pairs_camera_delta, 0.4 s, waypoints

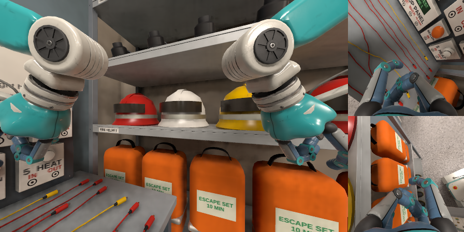R 251 74 204, 62 77 13, -76 64 -14, 0, tips 0 23 80, 17 0 123, 0 -5 96, -17 0 123. L -280 73 203, -61 78 13, -77 -62 15, 0, tips 0 -24 80, 17 0 124, 0 5 96, -17 0 124. Base. Head 0 0. Camera 296, 0 -100 0

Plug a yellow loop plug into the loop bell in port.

R: position x=+0 y=-3 z=-4 rotation rx=+0.3 ry=+0.0 rz=+0.0 thumb thumb_x=+0 thumb_y=+0 thumb_z=+5 index index_x=+0 index_y=+0 index_z=+0 middle middle_x=+0 middle_y=-6 middle_z=-10 ring ring_x=+0 ring_y=+0 ring_z=+0 | L: position x=+0 y=-2 z=-4 rotation rx=+0.2 ry=+0.0 rz=+0.0 thumb thumb_x=+0 thumb_y=+1 thumb_z=+4 index index_x=+0 index_y=+0 index_z=+0 middle middle_x=+0 middle_y=+6 middle_z=-10 ring ring_x=+0 ring_y=+0 ring_z=+0 | base forward=+4 left=-3 turn_left=+3.8 | head pan=-0.1 tilt=+0.1
